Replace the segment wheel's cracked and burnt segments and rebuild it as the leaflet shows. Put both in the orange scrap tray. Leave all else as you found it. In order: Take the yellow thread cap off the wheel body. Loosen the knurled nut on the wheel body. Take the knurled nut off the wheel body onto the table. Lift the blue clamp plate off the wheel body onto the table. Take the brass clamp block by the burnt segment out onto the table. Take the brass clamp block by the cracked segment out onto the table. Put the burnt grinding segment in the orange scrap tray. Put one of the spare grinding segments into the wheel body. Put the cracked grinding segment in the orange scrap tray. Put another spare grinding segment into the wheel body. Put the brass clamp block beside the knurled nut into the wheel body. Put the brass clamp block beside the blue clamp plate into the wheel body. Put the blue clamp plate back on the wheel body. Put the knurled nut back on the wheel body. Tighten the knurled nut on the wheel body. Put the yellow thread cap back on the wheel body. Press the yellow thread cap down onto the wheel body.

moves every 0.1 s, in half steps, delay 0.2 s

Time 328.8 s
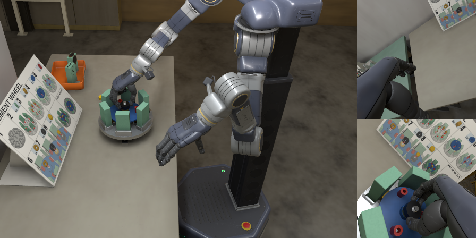C539 R456713529501600498401501485030t515524624i524569626m506568625r489542556l478541551e492682612 L508676428500600500597500522096t515512623i521394624m504394625r487393622l472396602e561690458

R504498501504590501500
R504498501504550501500
R504496501502516500500t505521494r500501500l500501500
hold
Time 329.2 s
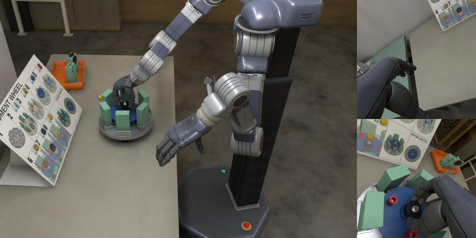C539 R456713529500600499414501551030t515524624i524568626m506568625r489542556l478541551e490682592 L509676428500600500597500522096t515512623i521394624m504394625r487393622l472396602e561690458

hold
R504498501502496500500t503514497i499492498m500493498
R504498501502494500500t500503500i500498500m500498500
R502498500500492500500t499499500i500501500m500501500
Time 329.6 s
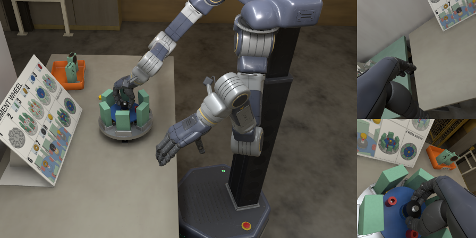C539 R456713529500600499416501554030t516524624i524569626m506568625r490543556l478542551e490682589 L509676428500600500597500522096t515512623i521394624m504394625r487393622l472396602e561690458

R502500500500488500500t499498500i500502500m500502500
R502500500502468500500t499497499i500503499m500503499
R502500500502442500500t499495500i500506500m500505500r500499501l500499501e499502553
R502500502500420500500i500506500m500507500r500498504l500500503
